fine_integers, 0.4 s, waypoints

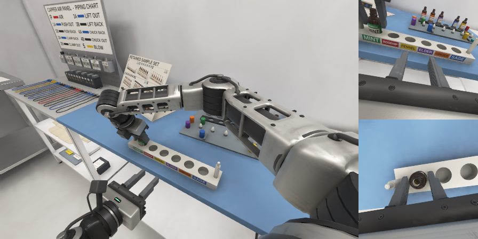R 552 -173 57, 21 -37 -91, -88 -48 0, 38. L 384 -123 45, 43 -88 -17, -90 -44 0, 41. Base. Camera 113 -50 425, 69 -47 -55, -57 -82 0
55246,-17291,5659,24681,-14617,5513,3813,38352,-12347,4458,16903,-10556,14193,4095,0,0,0

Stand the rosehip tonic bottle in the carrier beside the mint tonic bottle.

55257,-17295,7559,24690,-14617,5488,3813,38335,-12303,4479,16903,-10555,14193,4095,3,2,1
